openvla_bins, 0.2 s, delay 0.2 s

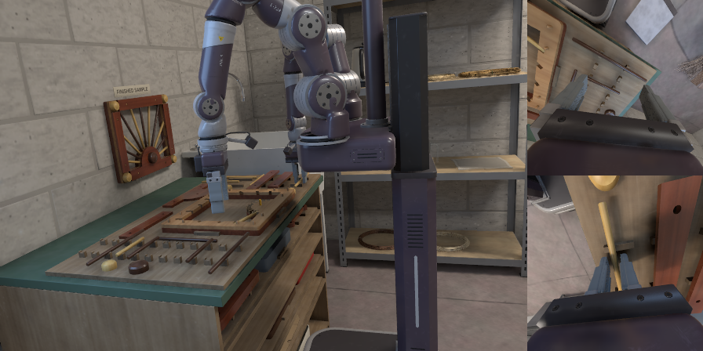R 144 17 1656, 10 97 23, -94 1 34, 21. L -102 61 1008, 10 97 22, 0 22 -97, 94. Base. Camera 435, -10 -97 -22

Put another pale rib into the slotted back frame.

127 126 128 128 128 128 1 128 128 128 128 128 128 255 128 128 128
